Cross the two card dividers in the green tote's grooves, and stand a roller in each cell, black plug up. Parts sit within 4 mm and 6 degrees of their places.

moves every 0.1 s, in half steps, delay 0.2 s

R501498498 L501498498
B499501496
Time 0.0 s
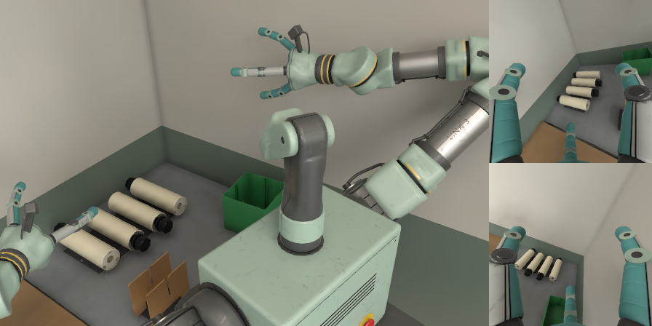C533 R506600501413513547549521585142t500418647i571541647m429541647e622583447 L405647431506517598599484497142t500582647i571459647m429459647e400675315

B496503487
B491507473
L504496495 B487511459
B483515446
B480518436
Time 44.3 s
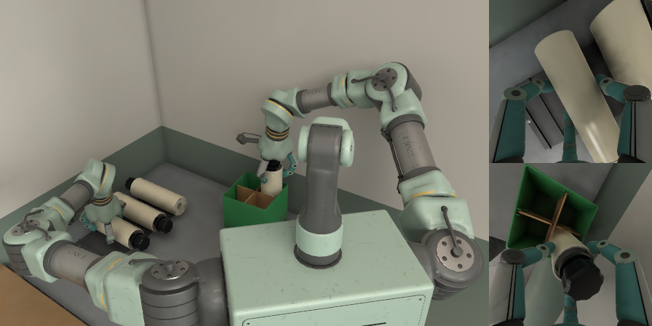C533 R515687526493596527559483579055t500465646i531518646m469518646e575604474 L398721510484594529557485581062t500549647i529481645m472481646e396658423

Rt500499500i501501500m499501500 L502428497
Rt500498500i502501500m498502500 L505406496501498498500i496517496m506518495
Rt500497500i503501500m497502500 L521390499505492491500
R502496497t500494500i504502500m495502500 L544386502510480480500
R502484497i504503500m496502500 L574396502515466464500
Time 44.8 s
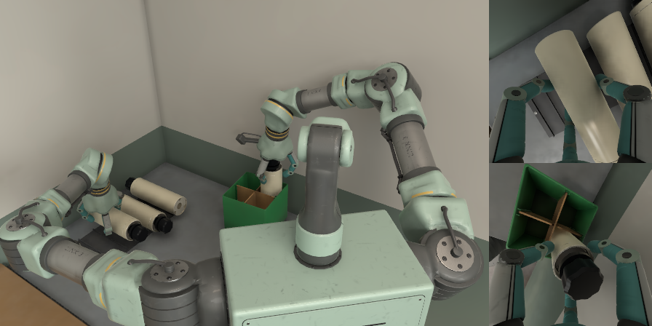C533 R515687526492596527559483579060t500463646i534519646m467520646e575604474 L398711510484594530557484581063t500549647i529481645m471482646e395654423

R502468497t500496500i503502500 L600414502521454450500
R502442497 L621430501520448439500
R504422498 L636438497519446434500
R502404497 L649440494513450431500
R501392496 L656440492510454432500
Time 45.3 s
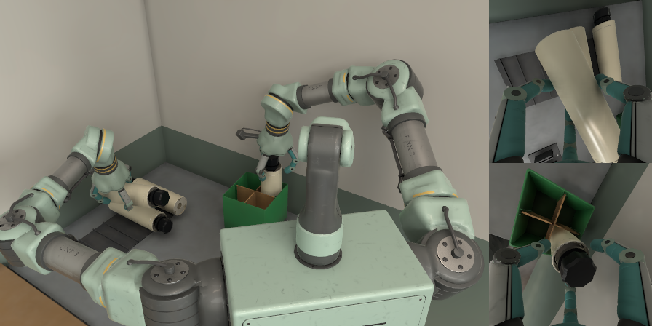C533 R515682526492596527559483579070t500457646i538522646m463522646e576602473 L414694511502592538527463589063t500550647i529482645m471482646e393650421

R489382481501502506500 L659440487507458432500
R475378463500504513500 L659442484505462435500
R453374443500508523500 L659444482504468437500
R438376429498512532500e508446463 L653446480503472441500
R427386431498516539500 L642450481502476446500
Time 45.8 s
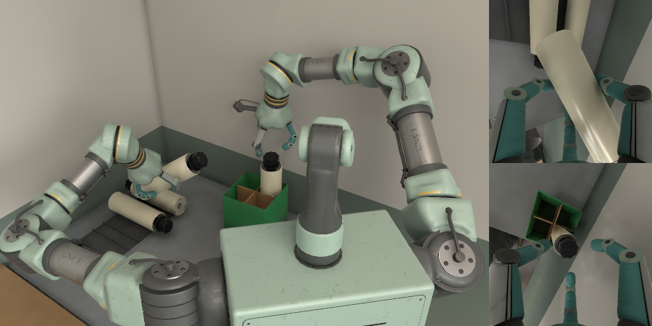C533 R513661523489596527561484578070t500457646i538522646m463522646e576593468 L445683510528583548481455587063t500550647i529482645m471482646e395656423

R424400438495518542500 L622456483501480453500
R433422453495518539500 L595466488500484464500
R447442467495516532500 L570476491500490474500
R469464481497510520500 L542484495499494484500
R486480489
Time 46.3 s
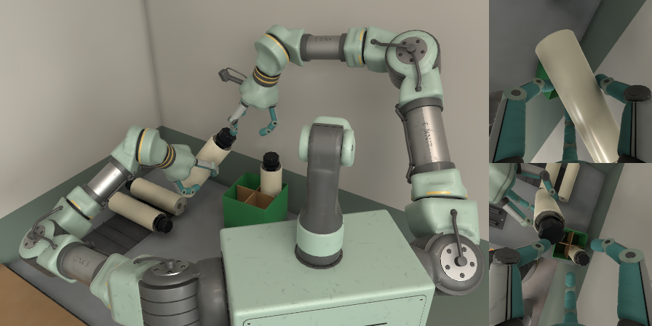C533 R498641512469591528571502571070t500457646i538522646m463522646e579584461 L471674507546570555455465582062t500550647i529482645m472482645e401664428

L508492496
hold
hold
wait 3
L501498498m504517496
hold
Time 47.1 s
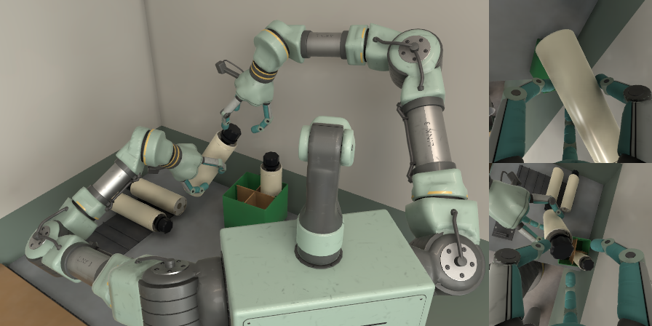C533 R495637510464589528572508569070t500457646i538522646m463522646e579583461 L474673506549568555452468582062t500550647i530482645m472482645e402666430

hold
L502498497
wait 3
R493512489503502500500
R482528484506502499500
R471544482
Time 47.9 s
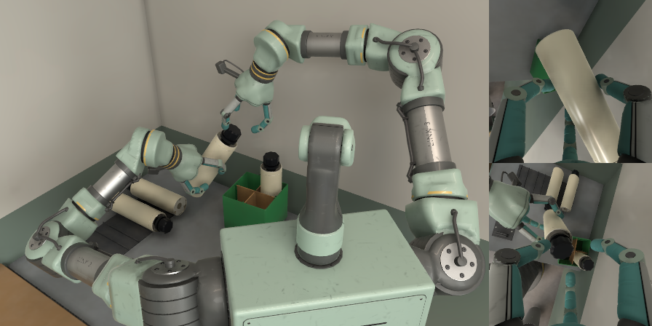C533 R495637510464589528572508569070t500457646i538522646m463522646e579583461 L474674506548568555452468581062t500550647i530482645m472482645e402666430

R466552489506502499500
R464556495
R464558497t500504500i497498500m503498500
R468554498i496498500m504498500
R473544499t500505500
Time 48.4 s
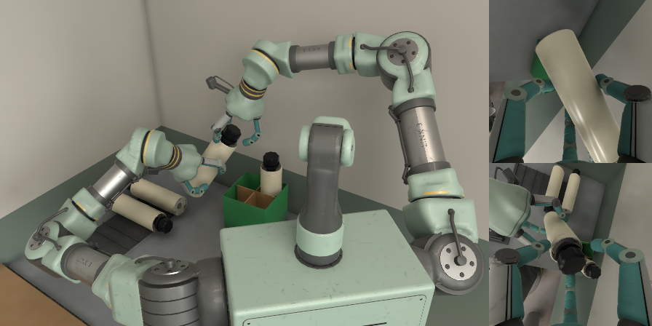C533 R489647508465588531573505568070t500457646i538522646m463522646e575585462 L474674506548568555452468581062t500550647i530482645m472482645e402666430

R484528498t500505500i496498500m504498500
Ri496498500m504498500
R500502497t500499500i496498500m504498500
Rt500500501i500500501m500499500
Rt500507498i492495498m508495498
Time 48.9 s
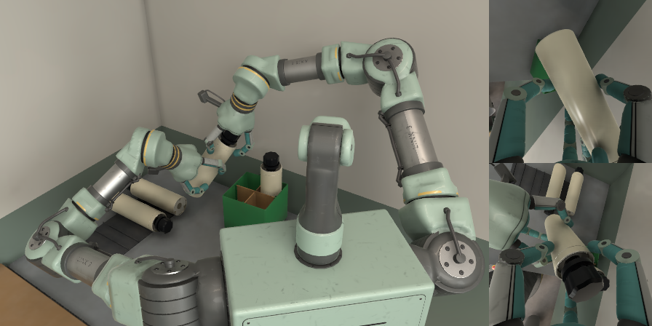C533 R484654508465588531573505568059t500463646i533519646m467520646e570588464 L474674507548568555452468582063t500550647i530482645m472482645e402666430

Rt500515496i484490495m516490495
Rt500519493i478487491m523487491
Rt500518495m522487492
Lt500487499i496506499m504506499
Rt500517495 Lt500501500i499500500m501500500
Ri480488492 L500494497t500502500i501499500m499499500
Lt500503500i503499500m497500500
Lt500503500i504499500m496499500
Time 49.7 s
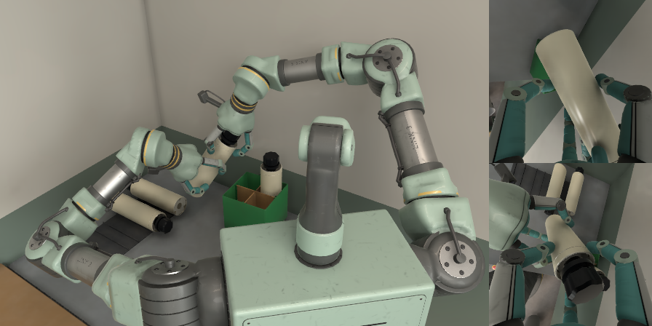C533 R484654508465588531573505568056t500465646i531518646m468518646e570588464 L474674507549568555452468581064t500551647i530481646m472481646e402666430

Lt500507500i512495500m487495500
Lt500511500i517491501m477490500
R502496497 Lt500506500m475490500
L498492493t500501500m488495500
L488484483t500495500i504498500m498499500
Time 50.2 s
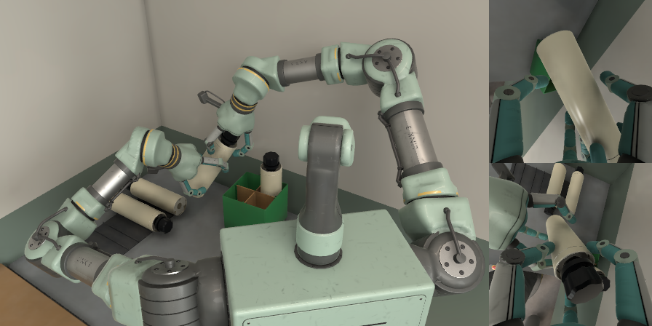C533 R484654508465589531573505568056t500465646i531518646m469518646e569588464 L474673507549568555452468581092t500561647i543475647m456474647e402666429

L468470470500502503500m503501500
L446458455501502506500m503501500
L421468464502508520500
L396500490505518539500
R506492502501496498500 L378540524503528561500
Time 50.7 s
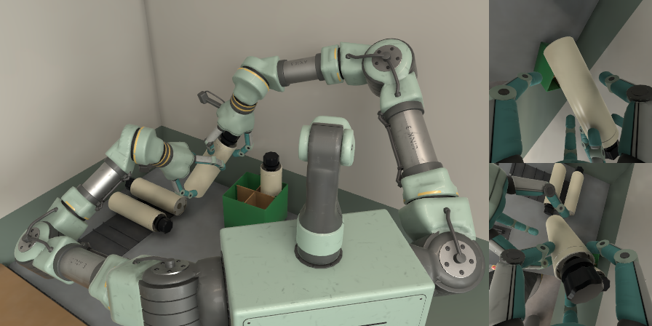C533 R484654509465588531573505568056t500465646i531518646m469518646e569588464 L468669502548568555453467582099t500557647i549471647m450471646e399664426

R514488511503490492500 L368568552501538574500
R528482527506478482500 L366586565497546582500
R540472544509464469500 L366596571493552583500
R550466562512450456500 L372598570490556581500
R557466583512440446500e441530510 L377596567488556577500
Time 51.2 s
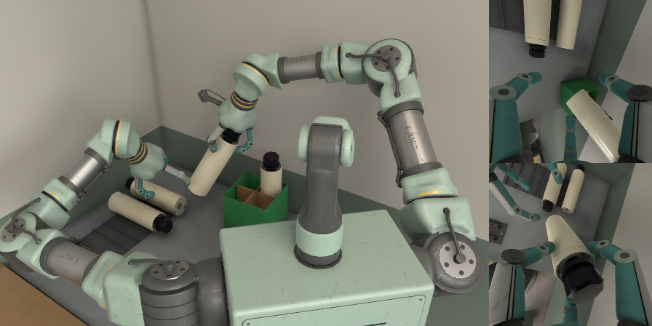C533 R486653511468590531569500572056t500465646i531518646m469518646e569589464 L444679509527583548489453588098t500557647i549471647m450471646e395654422

R556472591509438443500e422544513 L392588560487552569500
R545486588507446449500 L412572548489542557500
R533498579503454457500 L435556538490534545500
R526508571501462463500 L448544528490528535500
R522522553499470472500 L458536525492524529500
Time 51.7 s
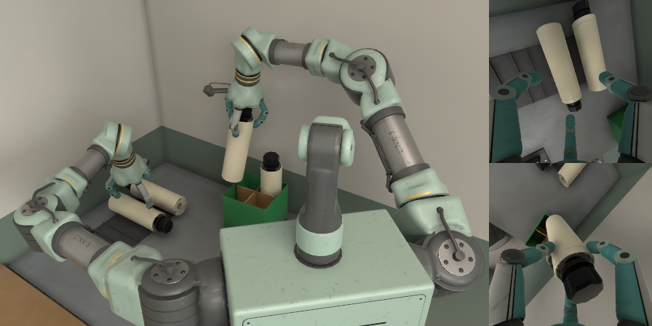C533 R496649527489595528534477591056t500465646i531518646m469518646e559593466 L420698521500593536539467586098t500557647i549471647m450471646e400650431

R520536533500478480500 L461532520492520524500
R516534515 L476522514494514518500
R515522504502494494500 L488510506497508510500
hold
hold
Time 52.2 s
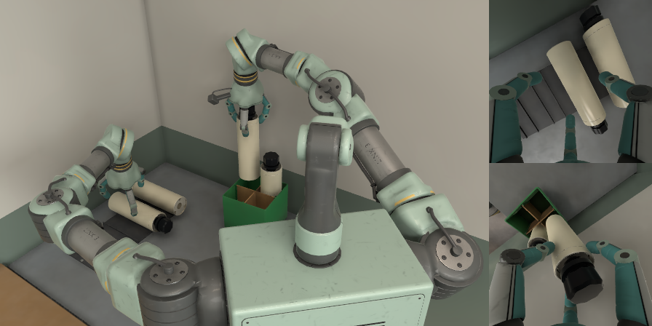C533 R499655537500596526513474596056t500465646i531518646m469518646e546604467 L412705526488594531556481580098t500557647i549471647m450471646e405650437

hold
hold
hold
Ri479489492m520486492
R506498492
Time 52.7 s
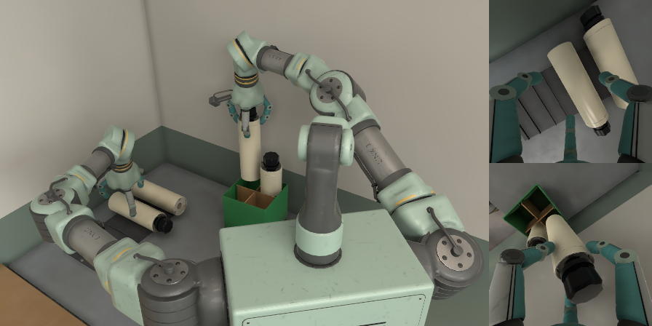C533 R500655537501596527513473595056t500465646i531518646m469518646e547605468 L411706526487594532557481580098t500557647i549471647m450471646e405650437

hold
hold
hold
hold
R503504492497500500500 L502514501
R502512491496500499500 L502532504
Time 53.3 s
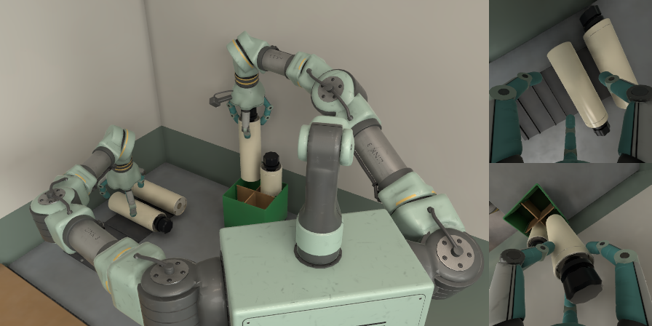C533 R500655537501596527513473595056t500464646i531518646m468518646e547604468 L411706526487594532557481580098t500557647i549471647m450471646e405650437

R502518491m521488492 L499550507499500502500
R501518496 L499558507
R502514497 L498558509
R503512500 L499556507t500497500i497502500m504502500
R503510500 L499542504i496503500m505503500
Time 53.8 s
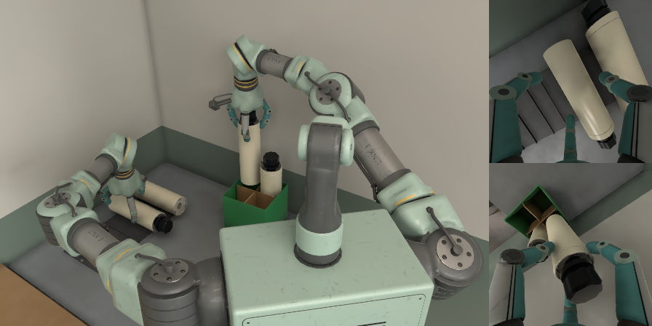C533 R500658536502597525513475596056t500464646i531518646m468518646e546606468 L411714527487594531557482580098t500557647i549471647m450471646e407653439

R504514501 L500530503t500497500
R506524492507500501500e523508513 Lt500497500i496503500m505503500
R510536480510500503500 L503506500i496502500m505503500
R510552475512500504500 Li496502500
R508562476509500505500 L502496497t500497500i496502500m504503501
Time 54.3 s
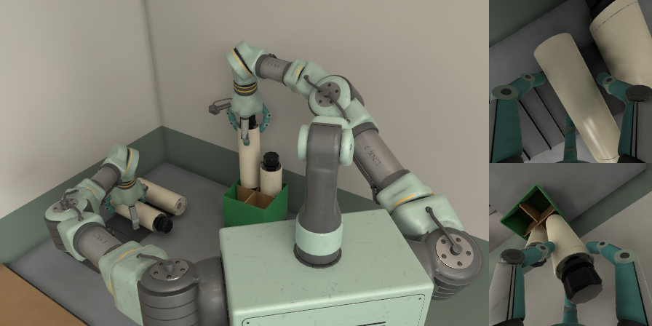C533 R500662537502597526513474596056t500464646i531518646m468518646e546608469 L410721529487594531557482580088t500553647i545474647m456474646e409658440

R505574484506500502500 Lt500496500i496502500m504503500
R503582490 Lt500496500i496503500m504503500
R502580491 Lt500495500i496503500m505502500
R504574495 Lt500500499i500501500m504502500
R504558495 Li501500500m501500500
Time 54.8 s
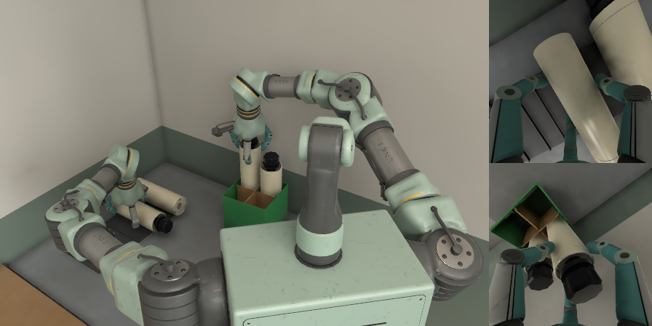C533 R500676534500595531513469594056t500464646i531518646m468518646e556608473 L411721529487594531557482580077t500550647i540477647m462478647e409659440

R504544495 Lt500493499i492505498m507505498
R502524497 Lt500485498i482510496m515509496
Ri480488492 Lt500479497i476514493m522514493
Li481513494m519513493
R504496495 Lt500476495i486514495m516515493
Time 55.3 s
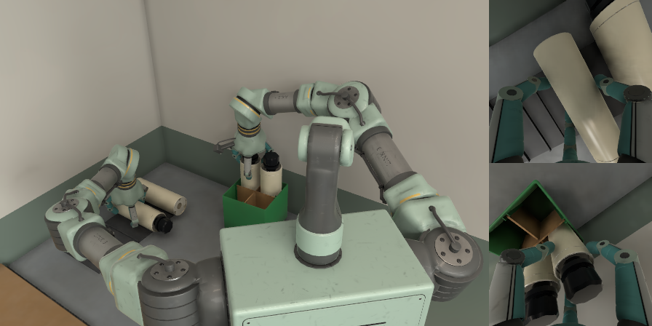C533 R501687534500595531513469594056t500464646i531518646m468518646e557614475 L410722529487594531557482580068t500548646i533478646m468479646e409659440

Lt500477495i491515496m512516494
Lt500478496m511517495
Li492516497
R502496497 Lm511518495
Li493517496m510518494
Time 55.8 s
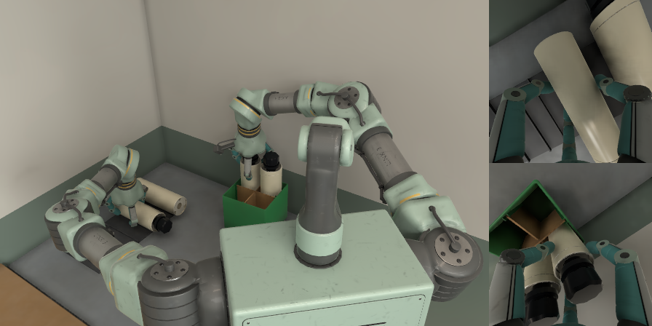C533 R501687534500595531513469594056t500464646i531518646m468518646e557614475 L410722528486594531557482580062t500548646i527480645m472480645e409659440

R501496498 L504492498
R501494498
Li494516496m509518494
hold
Li496517496m508518494
hold
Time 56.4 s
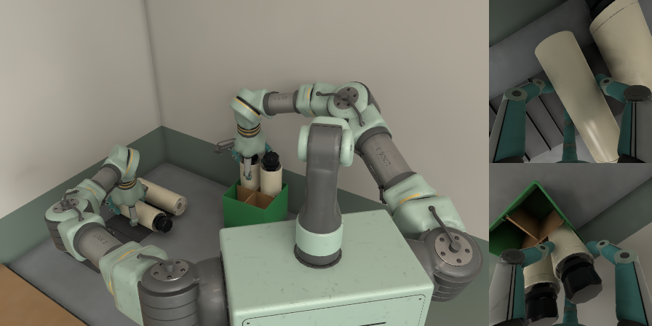C533 R500687534500595531513469594056t500464646i531518646m468518646e557615475 L411721529486594531557482580062t500549647i528481645m472481645e409658440

R502496497 Li497517497m507519495
Rt500510498i489493497m512493497 L502484497
Rt500501500i499499500m501499500 L502462497
Rt500499500i501501500m499501500 L502432497501500498500
Rt500498500i502502500m498501500 L505402496501498498500
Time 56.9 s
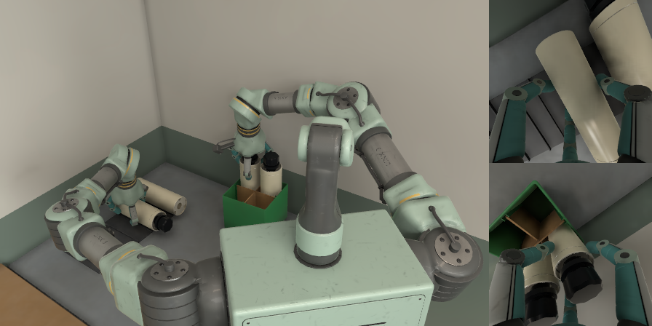C533 R500687534500595531513469594056t500464646i531517646m468518646e557615475 L411721529486594531557482580062t500551647i528482645m472482645e409658440

Rt500497500i503502500m497502500 L518384496506492489500
Rt500495500i504503500m496503500 L542382498512480474500
R502488497i504502500 L571394497519466456500
R502468497i503502500 L595414498523454442500
R502440497 L612430496523448432500
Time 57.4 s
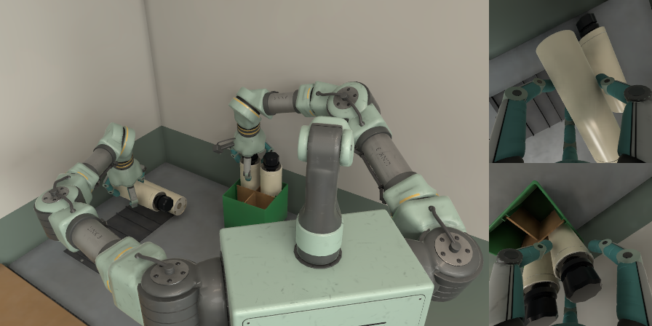C533 R500687534500595531513469594066t500459647i535520646m464521646e557614475 L414703529491594534551475582062t500551647i528482645m472482646e407650439

R502410497t500499500 L624442487519448424500
R503388492500500503500 L634448478514450420500
R501374483500502510500 L641450465510452416500
R497372465498508526500 L648452456506456414500e498580476
R490374441493518545500 L655452448504460414500e506590476
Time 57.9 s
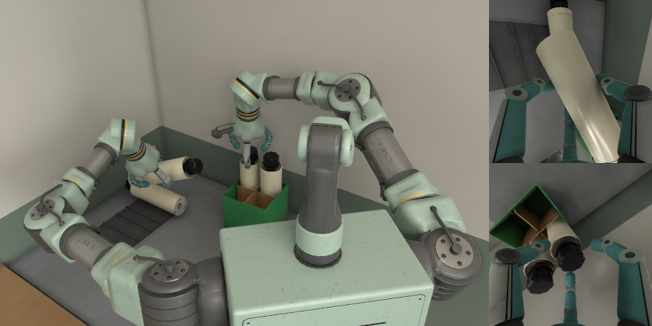C533 R500673534500595531513469594070t500457647i537521646m462522646e556609473 L437690528520585548503450587062t500551647i529482645m472482646e403654434

R482378422489528560500 L653454444501464414500
R475380418484536566500 L644458445499468420500
R474390426483536561500 L626462449497474429500
R474408442483532551500 L603470456496480444500
R481434460486522535500 L574476467496486459500
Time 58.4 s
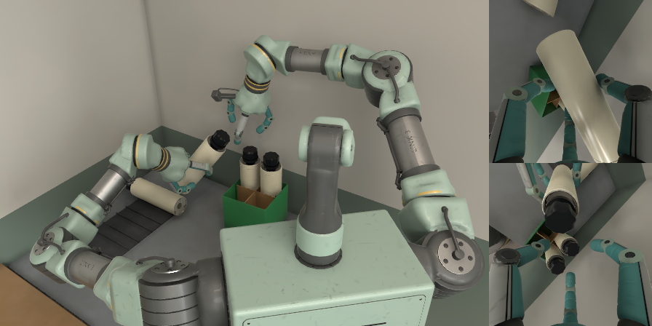C533 R496649522474592528536482592070t500457647i537521646m462522646e571596469 L467681518549564559455461580062t500551647i529483645m473482645e404670429

R488460476 L544486479497492475500t500475495m505517495
R497480488495506509500
L508494496501500496500
R502496497 L504496498
hold
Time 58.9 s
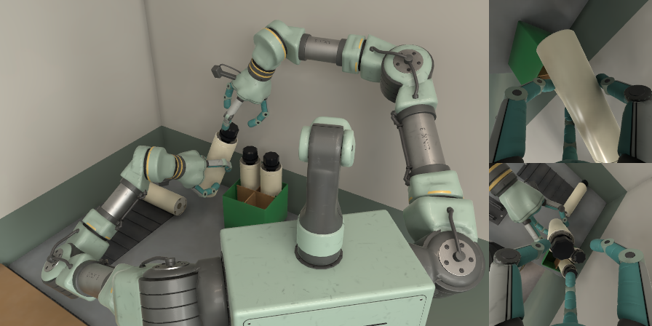C533 R492639516460588526549497587070t500457647i537521646m462522646e578593468 L479678513558553562441475577062t500551647i529483646m473482645e407680428

R502500497
R496512492504500498500
R488528486507500498500
R481544485507500498500
R477554487
R476560494503500500500
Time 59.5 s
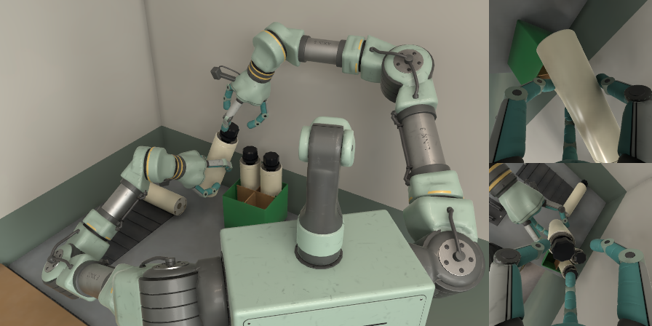C533 R491640516460588527550496587070t500457647i537521646m462522646e578593468 L479678513558553562441475577062t500551647i529483646m473482645e407680428

R478560498t500503500i498499500m503498500
R480556500t500505500i496498500m504498500
R484548501t500505500m504498500
R490532500t500505500i496498500m504498500
Rt500505500i496498500m504498500
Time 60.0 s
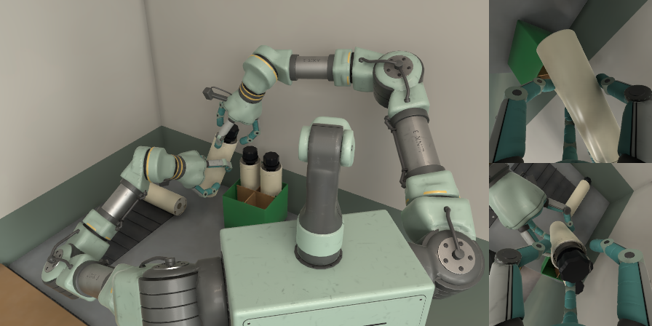C533 R487652515461587529550493587067t500459647i536521646m464521646e575597470 L479678513558553562441475577062t500551647i529483646m473482645e407680428

Rt500505500i496498500m504498500
R502498497t500499500i496498500m499500500
Rt500506498i493496498m507495498
Rt500513496i485491495m516490495
Rt500520494i479487492m524486491
Rm523487491
Rt500518494 Lt500486498i496506498m503509498
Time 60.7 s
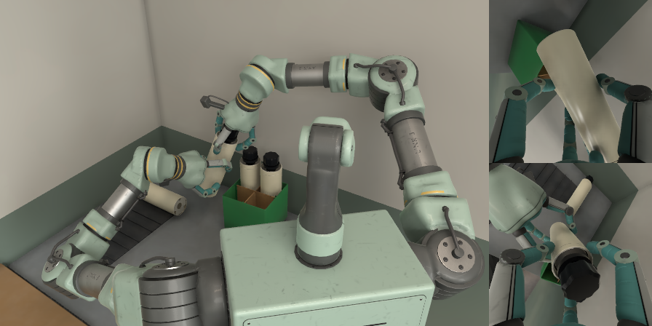C533 R485656515461587529550493587055t500465646i531518646m469518646e574599471 L479678513558553562441475577062t500551647i529483646m473482645e407680428

L501496498t500499500i500501500m500501500
Lt500501500i501499500m499499500
Lt500502500i503499500m497499500
Lt500503500i504499500m496499500
Lt500506500i510495500m489496500
Lt500511500i518490500m477490500
Lt500507500i516491501m477490500
L498496496t500501500m487494501
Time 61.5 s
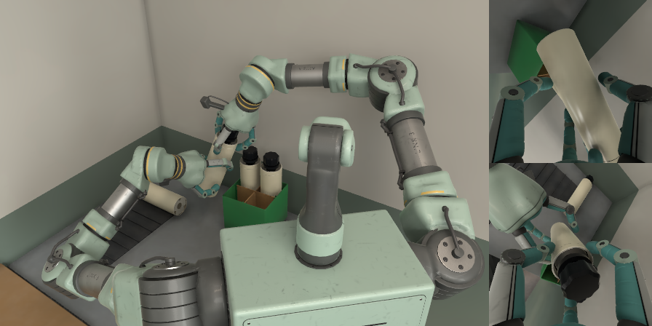C533 R485656515461587529550493587055t500465646i531518646m469518646e574600472 L479678513558553562441475577076t500557647i536479646m466478646e407680428

L490492490t500496500
L477484477t500495500m501501500
L461472459
L443472456501502508500t500498500
L425482469503508528500
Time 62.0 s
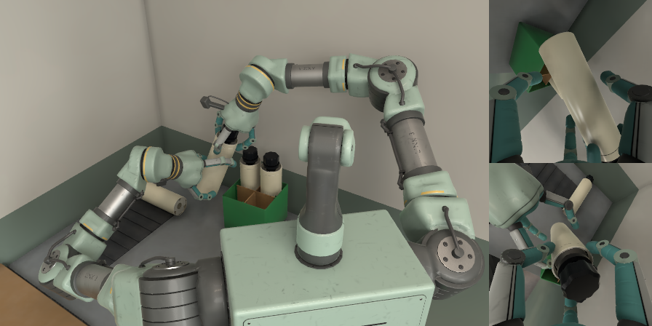C533 R485656515461587529550493587055t500465646i531518646m469518646e574600471 L477677512558553562441475577100t500559647i549472647m450471647e406680427

R507494498501500498500i479489492m521486491 L414504499508516549500
R513492500 L413526534508526567500
R532488502501498493500 L417546557507532579500
R559480503501496486500 L419556571503538584500
R585470495504490475500 L420562577500542584500
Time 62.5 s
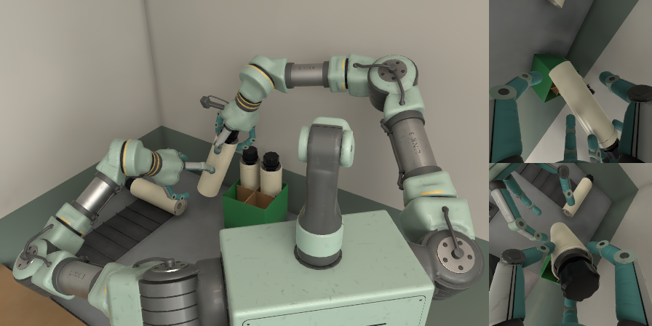C533 R485656515462588529549493587055t500465646i530518646m468518646e574599471 L461677510549564559456459580098t500558647i549472647m450472646e398671422

R606460481507478462500 L419564579496546583500
R604462467508470453500 L421568578492548582500
R582482460507464452500e501448466 L421570578489550580500
R551504464505468461500e489468479 L425570576487550576500
R527520478502478474500 L429566572484548569500
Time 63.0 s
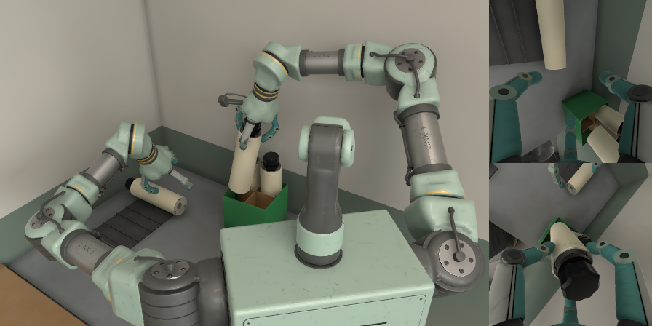C533 R503651513477593529536480591055t500465646i530518646m468518646e580592467 L445691526522585547509450586098t500558647i549472647m450472646e403658433

R513520490 L439556562485542559500
R507512498 L451546550488534549500
L466532534490524535500
L481516518
L492506507497506510500
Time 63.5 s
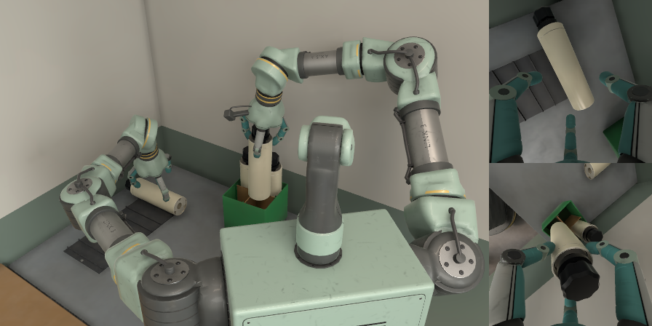C533 R507654510488595528522475594055t500465646i530518646m468518646e579588465 L431704539497594535551471581098t500558647i549472647m450472646e417651447

hold
R502496497
hold
L502496497
hold
hold
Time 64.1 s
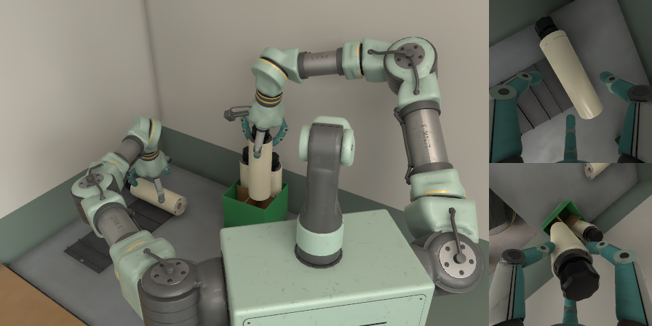C533 R507654510488595528522475594055t500465646i530518646m468518646e579588465 L429706541492594534556476579098t500558647i549472647m450472646e421650451

L501498496
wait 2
R502504497498500499500 L503514500
R502512497 L503532502500502500500
R501518496496500499500 L504552505
R501518496 L502558507
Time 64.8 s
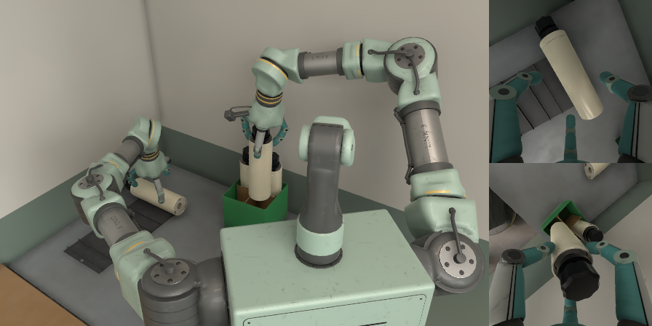C533 R507655510488595528522475594055t500465646i530518646m468518646e579588465 L429707541492594534556476579098t500558647i549472647m450472646e421651451

R503516492i480488492m523487491 L502558507
R505512491 L501554506t500497500i497502500m504502500
R506510489 L500542503t500496500i496502500m505503500
R505512491500500500500 L502528501t500496500
R502522501494500498500 L503514500t500497500i496502500m505503500
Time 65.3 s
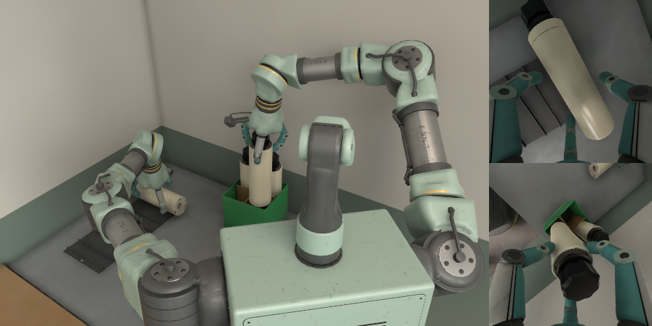C533 R508659509488596526522477595055t500465646i530518646m469518646e579590466 L428719543493594533557476579096t500556647i548472647m452472646e425657452

R497534513490500497500 Lt500498500i496502500m505503500
R496552518488500496500 Lt500498500i496502500m505502501
R496568515490500497500 Lt500497500i496502500m505502501
R498578509 Lt500495500i496502500m504502500
R502582504 Lt500495500i496503500m504502500
